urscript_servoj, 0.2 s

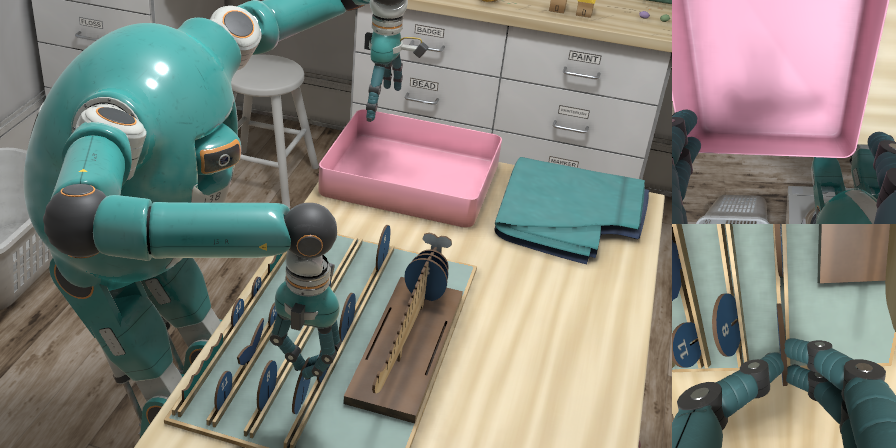R joints 94 92 -70 91 103 -91 20, 486 -436 127, -1 1 -100, 100 2 -1, 0, tips 0 -8 145, 12 7 146, -12 7 146. L joints 78 85 -28 124 -71 109 -28, 373 287 189, 1 0 -100, 0 -100 0, 126, tips 0 75 145, 12 -74 147, -12 -74 147. Torso joints 439. Base. Camera 830 -1384 1062, -25 78 -57, 94 33 4
servoj([1.6429, 1.6117, -1.2276, 1.5919, 1.7947, -1.5853, 0.3558]) # right
rq_move(255) # right
set_thumb([0.000, -0.008, 0.145]) # right
set_index([0.012, 0.007, 0.146]) # right
set_middle([-0.012, 0.007, 0.146]) # right
servoj([1.3533, 1.4843, -0.4943, 2.1597, -1.2465, 1.9092, -0.4867]) # left
rq_move(0) # left
set_thumb([0.000, 0.075, 0.145]) # left
set_index([0.012, -0.074, 0.147]) # left
set_middle([-0.012, -0.074, 0.147]) # left
set_torso([0.439])
set_base([0.000, 0.000, 0.0000])

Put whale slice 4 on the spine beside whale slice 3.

servoj([1.7264, 1.5544, -1.2036, 1.5632, 1.8056, -1.6816, 0.2768]) # right
set_thumb([0.000, 0.013, 0.133]) # right
set_index([0.012, -0.010, 0.138]) # right
set_middle([-0.012, -0.009, 0.138]) # right
servoj([1.3369, 1.4794, -0.5026, 2.1585, -1.2579, 1.9005, -0.4926]) # left
set_torso([0.442])
set_base([0.000, 0.000, 0.0001])
